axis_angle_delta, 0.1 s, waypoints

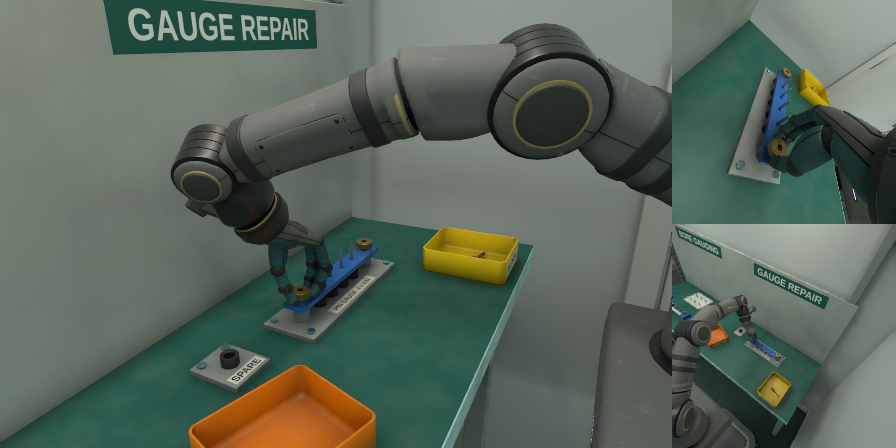R 524 109 850, 0 0 -100, -36 -93 0, 17, tips 8 24 104, 20 54 105, 5 54 105. Base. Camera 199 552 1142, 48 -80 -35, -86 -51 -3

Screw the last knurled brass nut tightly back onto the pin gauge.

position: 0.0 0.1 0.1; rotation: -0.26 0.93 -0.26 0.2; gripper: 0.4; thumb: 0.3 0.3 0.0; index: 0.0 -0.1 0.0; middle: 0.0 -0.2 -0.1
base: 0.0 0.0 0.0
